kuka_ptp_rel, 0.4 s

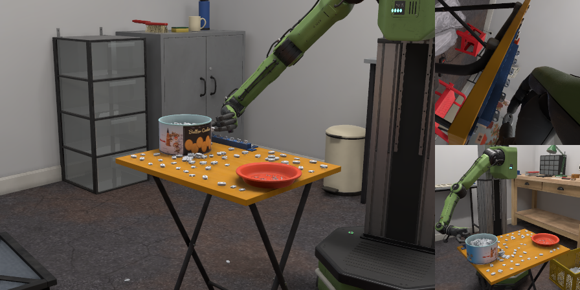R joints -23 48 36 79 -37, 286 -566 42, 93 -31 -18, 33 94 7, 8, tips 17 30 107, 18 62 109, 6 44 71, -10 41 63. Torso joints 590. Base. Camera 1832 439 444, -82 -52 -24, -54 84 1

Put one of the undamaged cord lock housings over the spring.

PTP_REL {A1 0.09, A2 -0.07, A3 -0.13, A4 0.02, A5 -0.05}
GRIP(5.7)
SET_torso({t1 -5.6})
